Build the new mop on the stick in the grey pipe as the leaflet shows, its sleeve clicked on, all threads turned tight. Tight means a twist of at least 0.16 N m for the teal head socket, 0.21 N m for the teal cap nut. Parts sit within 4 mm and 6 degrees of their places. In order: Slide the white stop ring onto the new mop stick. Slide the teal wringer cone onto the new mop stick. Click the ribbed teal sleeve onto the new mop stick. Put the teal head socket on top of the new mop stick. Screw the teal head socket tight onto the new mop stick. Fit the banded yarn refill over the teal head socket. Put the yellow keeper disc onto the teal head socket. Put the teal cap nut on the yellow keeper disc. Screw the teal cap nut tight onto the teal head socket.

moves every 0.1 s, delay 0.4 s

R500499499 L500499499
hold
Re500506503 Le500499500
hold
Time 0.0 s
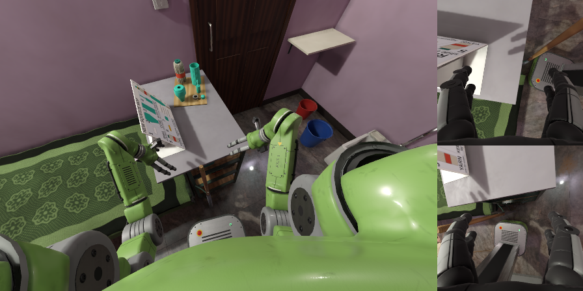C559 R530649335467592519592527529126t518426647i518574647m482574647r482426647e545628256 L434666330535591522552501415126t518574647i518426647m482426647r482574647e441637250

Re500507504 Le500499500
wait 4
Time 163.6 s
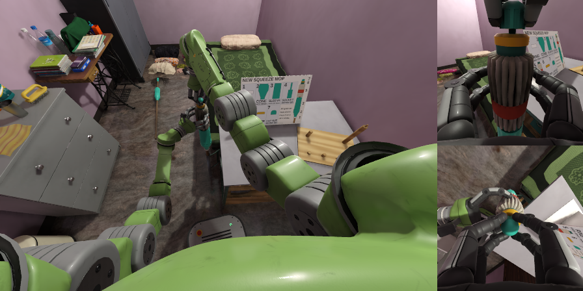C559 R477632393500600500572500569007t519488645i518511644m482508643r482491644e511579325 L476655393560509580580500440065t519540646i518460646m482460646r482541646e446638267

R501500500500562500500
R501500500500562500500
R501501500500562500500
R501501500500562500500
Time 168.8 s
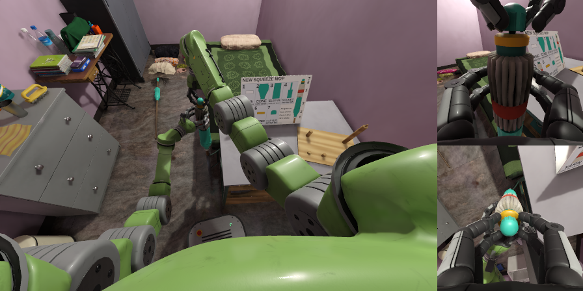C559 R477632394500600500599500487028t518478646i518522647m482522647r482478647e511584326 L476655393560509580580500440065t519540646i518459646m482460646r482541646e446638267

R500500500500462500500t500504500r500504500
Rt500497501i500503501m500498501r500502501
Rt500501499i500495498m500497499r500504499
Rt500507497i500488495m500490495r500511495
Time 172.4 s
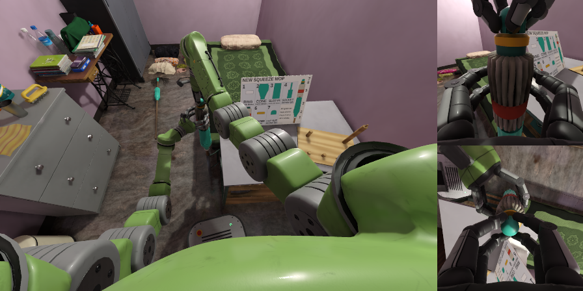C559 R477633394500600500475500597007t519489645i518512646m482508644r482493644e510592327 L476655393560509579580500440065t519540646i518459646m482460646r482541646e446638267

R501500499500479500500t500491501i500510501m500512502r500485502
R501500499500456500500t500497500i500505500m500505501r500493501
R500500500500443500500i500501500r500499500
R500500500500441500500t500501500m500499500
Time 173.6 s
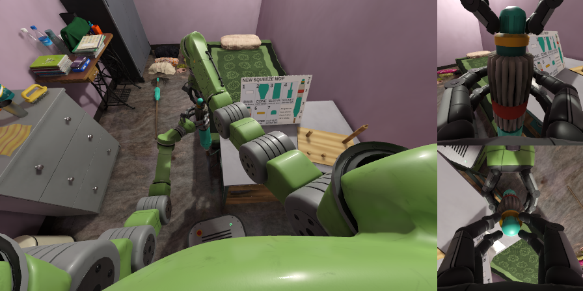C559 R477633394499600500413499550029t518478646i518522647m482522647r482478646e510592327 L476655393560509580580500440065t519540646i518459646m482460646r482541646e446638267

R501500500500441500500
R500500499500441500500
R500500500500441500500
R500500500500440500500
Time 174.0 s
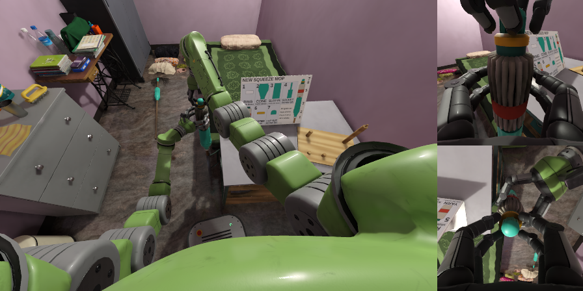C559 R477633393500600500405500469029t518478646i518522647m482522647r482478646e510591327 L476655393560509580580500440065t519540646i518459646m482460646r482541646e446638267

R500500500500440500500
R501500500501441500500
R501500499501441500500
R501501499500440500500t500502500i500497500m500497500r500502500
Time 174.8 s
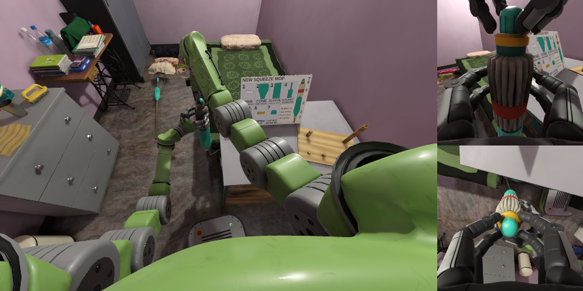C559 R477632393500600501541501409028t518478646i518522647m482522647r482478646e510589326 L476655393560509580580500440065t519540646i518459646m482460646r482541646e446637267

R501500500500464500500t500505500i500495500m500495500r500505500
R501500500500485500500t500505500i500495500m500495500r500505500
Rt500505500i500495500m500495500r500502500
Rt500505500i500495500m500498500r500500499
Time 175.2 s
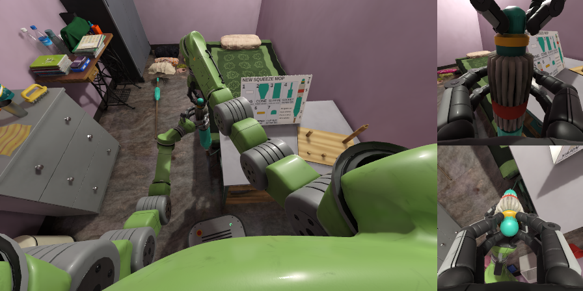C559 R477633393500600500595500469017t518484646i518517647m482517647r482483646e511586326 L476655393560509580580500440065t519540646i518459646m482460646r482541646e446637267

Rt500506500i500499500m500500499
Rt500507499m500500499
R500501500500504500500t499504498i500497499m500497499r500501500
R501501500500521500500t499508496i500489496m500489497r500508498
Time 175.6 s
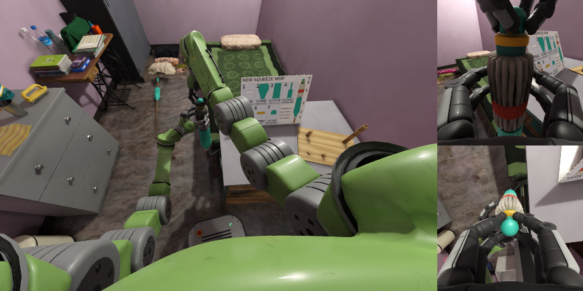C559 R477632394500600500600500492008t519487647i518512647m482513647r482486647e511585326 L476655393560509580580500440065t519540646i518459646m482460646r482541646e446638267

R501501499500539500500t499512494i500482492m500482493r500516494
R501501500500549500500t500513494i500482492m500481492r500517493
R500501500499551500500t500511495i500486494m500486494r500512495
R501501500499552500500i500487494
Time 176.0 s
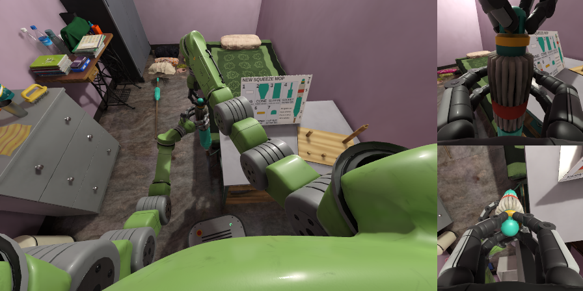C559 R477632394500600500599500490006t519490648i518512647m482513647r482485646e511585326 L476655393560509580580500440065t519540646i518459646m482460646r482541646e446638267

R501500500500552500500i500486493m500486493r500512494
R501500500500552500500i500487494m500487494r500511495
R501500500500551500500t499511495i500485493m500485493r500513494
R501500500500544500500t499510496i500487494m500487494r500512495
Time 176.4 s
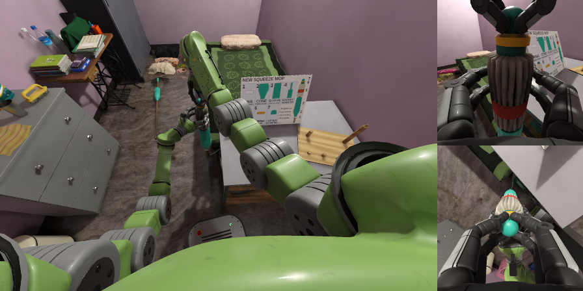C559 R477633394500600500569500428001t519491646i518508646m482510646r482488646e510588326 L476655393560509580580500440065t519540646i518459646m482460646r482541646e446637267

R501500500500537500500t499511495i500485493m500485493r500514494
R501501500499533500500t499512494i500483492m500483492r500515493
R501501500499532501500t499514493i500482490m500481491r500517492
R501500500500532501500
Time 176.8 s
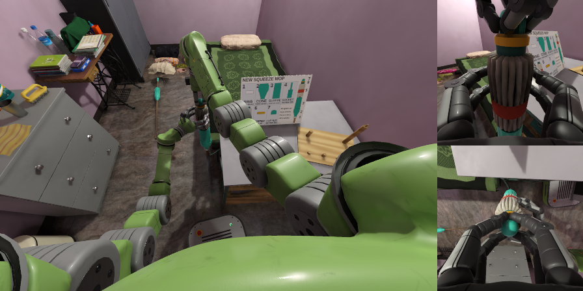C559 R477633393500600501505501400000t520491646i518508646m482510646r482488646e510590326 L476655393560509579580500440065t519540646i518459646m482460646r482541646e446637267

R501500500500532500500t499513494i500482491
R501500500500532500500
R501500500500531500500
R501500500500525500500
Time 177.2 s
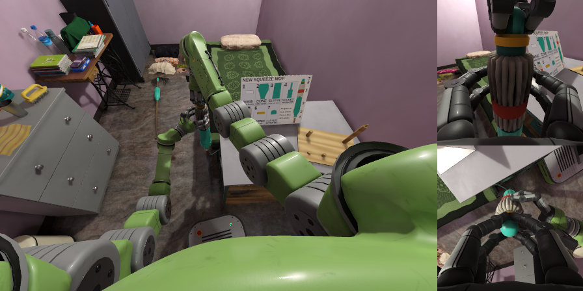C559 R477633393499600500459500409000t520492646i518507646m482510646r482489645e510590327 L476655393560509579580500440065t519540646i518459646m482460646r482541646e446637267

R501500500500517500500
R501500500500492500500 L500500500500500500500
hold
hold
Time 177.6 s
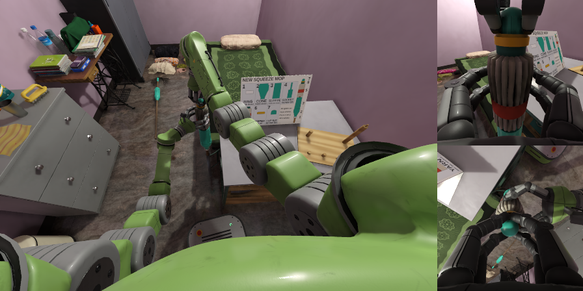C559 R477633393500600500425500434000t520492646i518507646m482510646r482490645e510591327 L476655393560509579579500439065t519540646i518459646m482460646r482541646e446637267

hold
hold
hold
hold
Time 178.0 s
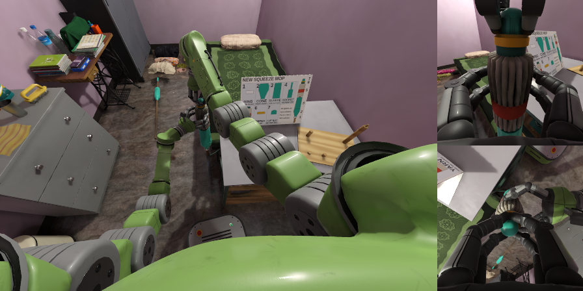C559 R477632393500600500428500431000t520493646i518508646m482509646r482489645e510591326 L477655393561509579579500439065t519540646i518459646m482460646r482540646e446637267

R501500498500512500500
R501500498500522501500
R501500498500526501500
R501500499500523500500
R501500499500516500500
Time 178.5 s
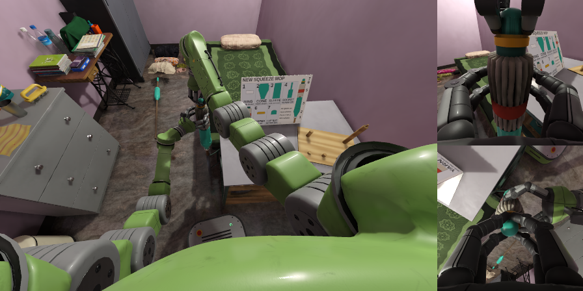C559 R477633393500600500427500431000t520493646i518508646m482509646r482489645e510591326 L477655392561509579579500439065t519540646i518459646m482460646r482540646e446637267

hold
hold
hold
hold
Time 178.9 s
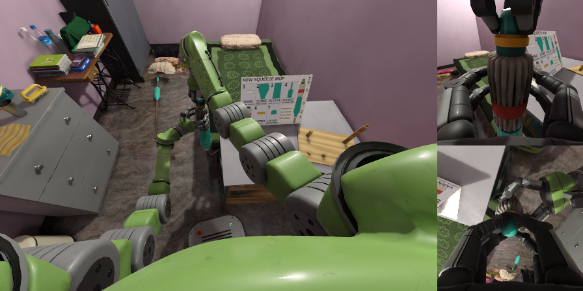C559 R477633393500600500410500455000t520494646i518506646m482509646r482489645e510591326 L477655392562509578578500438065t519540646i518459647m482460646r482540646e445637267

hold
Rt499509495i500485492m500484492r500514493 Lt500479496i500532493m500531493r500469493
Rt499500499i500497497m500495497r500504498 Lt500499500i500500501m500501500r500500501
Rt499488501i500511500m500508500r500493501 Lt500501500i500499500m500499500r500501500
Rt499485501i500515501m500513501r500489501 Lt500502500i500499500m500499500r500501500
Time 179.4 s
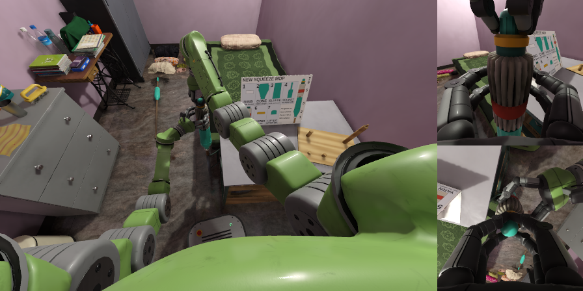C559 R477633393499600500408500460000t520494646i518506646m482509646r482489645e510591326 L477655392562509578578500437065t519540646i518459647m482460646r482540646e445637268

Rt498484501i500517501m500514501r500488501 Lt500502500i500499499m500499500r500501500
R501499498i500514501m500512501r500489501 Lt500502500i500499500m500499500r500502500
Rt499498501i500507501m500505501r500496501 Lt500508500i500492499m500492499r500508500
Rt500501500i500500501m500500501r500500501 Lt500511501i500489500m500489500r500512501
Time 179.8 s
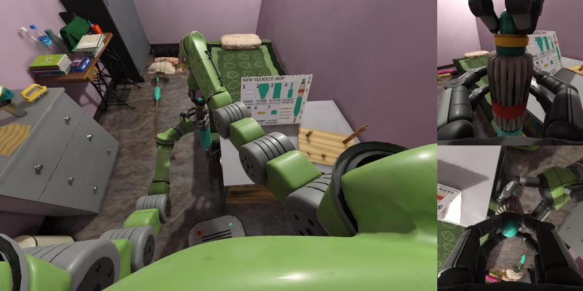C559 R477633393499600500408500460000t520492645i518508645m482510645r482488645e510592326 L477655392562509578578500438069t519542646i518457647m482457647r482542646e445637267

Rm500498500r500502500 Li500491500m500491500r500509501
Rt500501500i500497500 Lt500504500r500505500
Li500499500
hold
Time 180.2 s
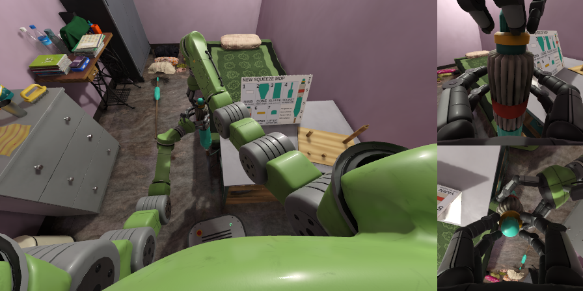C559 R477633393499600500408500462032t518477647i518525646m482524647r482476647e510592326 L476655392561509579579500439079t519548646i518453647m482453646r482547646e446637266

hold
hold
L496499493
R501498497 L489499484
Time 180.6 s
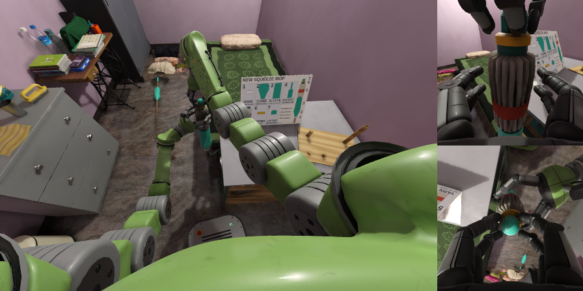C559 R477633393499600500408499462028t518478647i518522647m482522647r482478647e510592326 L476655392561509579579500439092t519554646i518446647m482446647r482554647e446637266

R501492497 L481499473
R501481497 L476499466
R502468496502500500500t500494500i500505500m500505500r500495500 L472499462
R504457492505500502500t500489500i500511500m500511500r500489500 L471500461
R507458485509500504500t500485500i500515500m500515500r500485500 L476499466
R512465478513500506500r500488500 L483500474
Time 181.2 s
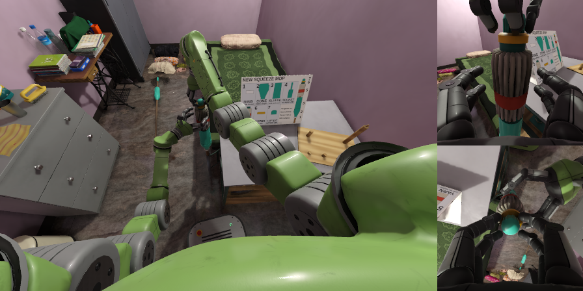C559 R477632393499600500408499462028t518478647i518522647m482522647r482478647e510591326 L472655386561510579579500439092t519554646i518446647m482446647r482554647e445639260

R514474473515500507500 L489499482
R513481475514500507500 L494499490
R510487481511500506500e513517476 Le499501500
R506494490506500503500
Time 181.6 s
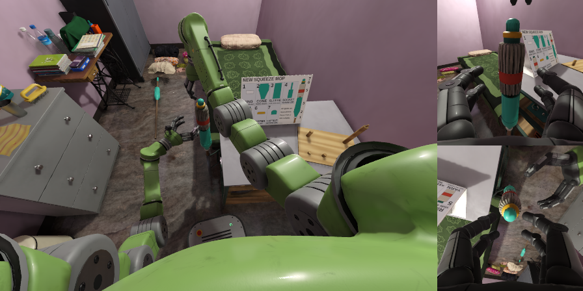C559 R478617391496600507408500462047t518468647i518531647m482531647r482469647e512588324 L461655372560510579580500439092t519554646i518446647m482446647r482554647e445642248

R502498497
R500500499
hold
hold
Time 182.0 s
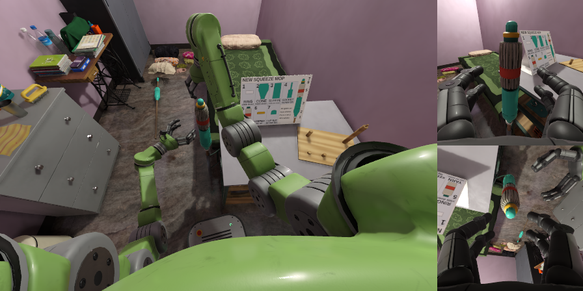C559 R482608383487595527408498461059t518462647i518537647m482538647r482462647e517596311 L457655368561509579579500439092t519554646i518446647m482446647r482554647e444643246

hold
hold
hold
hold
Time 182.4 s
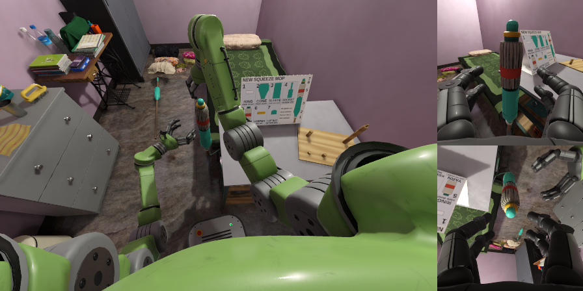C559 R483608382487595528408498462059t518462647i518538647m482538647r482462647e518596309 L458655368561509579579500439092t519554646i518446647m482446647r482554647e445643245

hold
hold
hold
hold
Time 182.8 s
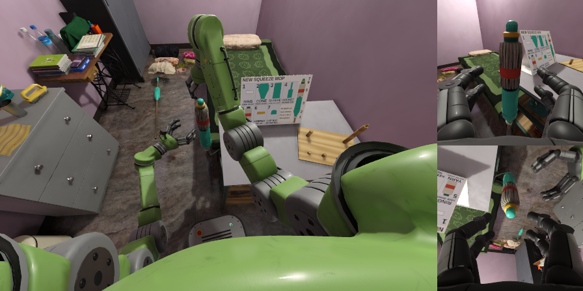C559 R483608382487595528408498462059t518462647i518538647m482538647r482462647e518596310 L458655368561509579579500439092t519554646i518446647m482446647r482554647e445643245

hold
hold
hold
hold
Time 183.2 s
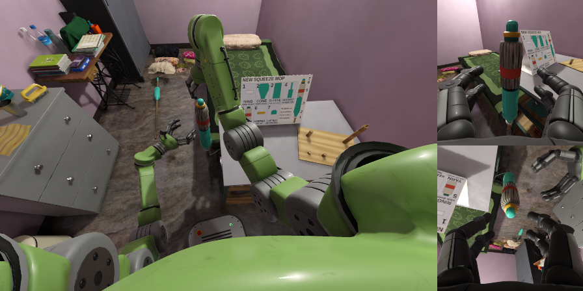C559 R483608382487595528408498462059t518462647i518538647m482538647r482462647e518596309 L458655368561509579579500439092t519554646i518446647m482446647r482554647e445643245

hold
hold
hold
hold
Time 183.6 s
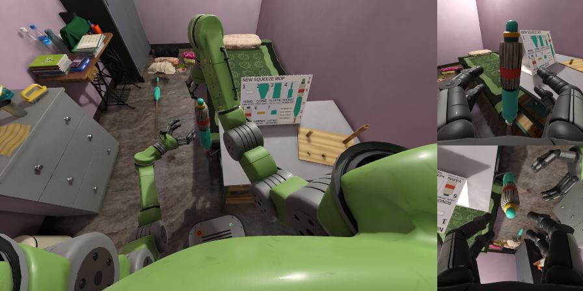C559 R483608382487595528408498462059t518462647i518538647m482538647r482462647e518596310 L458655368561509579579500439092t519554646i518446647m482446647r482554647e445643245

done
